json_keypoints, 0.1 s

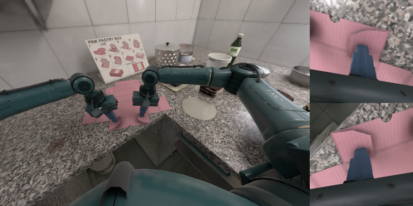R 459 -50 28, 1 25 -97, 5 97 25, 0. L 459 80 29, -2 -26 -97, 6 96 -26, 0. Base. Head -15 42. Camera 110 -22 413, 72 -19 -67, -26 -97 0
{"right": {"points": [458.7, -79.8, 144.3, 459.0, -59.5, 25.6, 459.9, -40.1, 30.6]}, "left": {"points": [461.2, 110.9, 145.0, 459.6, 89.7, 26.5, 458.5, 70.4, 31.6]}, "base": [0.0, 0.0, 0.000], "head": [-0.264, 0.734]}

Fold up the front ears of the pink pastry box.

{"right": {"points": [459.2, -76.7, 132.7, 459.7, -56.2, 14.1, 460.6, -36.8, 19.1]}, "left": {"points": [460.8, 108.3, 134.0, 459.2, 86.9, 15.5, 458.1, 67.7, 20.7]}, "base": [0.1, 0.1, 0.000], "head": [-0.266, 0.733]}
